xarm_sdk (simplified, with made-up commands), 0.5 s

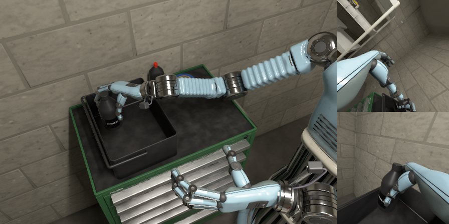R 692 -430 1156, 45 8 -89, 52 -83 19, 73, tips 17 40 128, 25 129 128, 6 128 128, -11 125 122, -28 128 106. L 572 4 1361, 8 -100 2, -100 -8 -4, 108, tips 16 -23 126, 25 -155 127, 7 -155 127, -11 -156 122, -28 -156 103. Camera 754 270 1897, -25 -61 -75, -91 41 -3
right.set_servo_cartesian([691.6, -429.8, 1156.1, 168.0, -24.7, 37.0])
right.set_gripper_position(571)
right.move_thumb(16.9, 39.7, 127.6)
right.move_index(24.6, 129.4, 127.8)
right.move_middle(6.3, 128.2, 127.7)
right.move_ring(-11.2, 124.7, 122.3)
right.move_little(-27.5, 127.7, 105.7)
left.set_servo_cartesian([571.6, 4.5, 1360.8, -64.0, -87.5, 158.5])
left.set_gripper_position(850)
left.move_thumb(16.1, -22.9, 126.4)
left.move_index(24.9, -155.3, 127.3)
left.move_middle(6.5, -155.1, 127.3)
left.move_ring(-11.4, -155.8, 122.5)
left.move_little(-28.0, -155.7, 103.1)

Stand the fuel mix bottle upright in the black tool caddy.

right.set_servo_cartesian([690.7, -428.8, 1068.3, 168.0, -25.3, 37.0])
right.set_gripper_position(449)
right.move_thumb(17.6, 46.1, 128.3)
right.move_index(24.7, 121.6, 127.7)
right.move_middle(6.4, 124.8, 127.4)
right.move_ring(-11.2, 124.5, 122.2)
right.move_little(-27.5, 127.5, 105.8)
left.set_servo_cartesian([571.0, 4.6, 1361.2, -63.7, -87.4, 158.2])
